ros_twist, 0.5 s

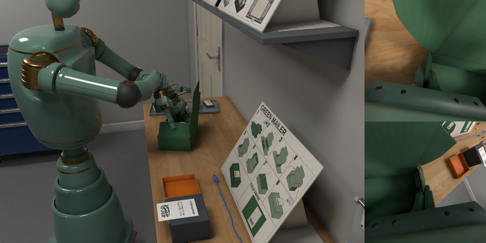R 487 -86 110, 34 -52 -78, -10 -85 52, 2. L 551 106 30, 59 -7 -81, -11 -99 1, 9. Base. Camera 642 -1318 735, -8 89 -44, 100 7 -5

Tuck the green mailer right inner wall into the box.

right_twist: {linear: {x: -0.001, y: -0.010, z: 0.009}, angular: {x: 0.01, y: 0.00, z: -0.01}}
right_gripper: {position: 0.026}
left_twist: {linear: {x: 0.000, y: 0.000, z: 0.000}, angular: {x: 0.00, y: 0.00, z: 0.00}}
left_gripper: {position: 0.000}
cmd_vel: {linear: {x: 0.000, y: 0.000}, angular: {z: 0.000}}
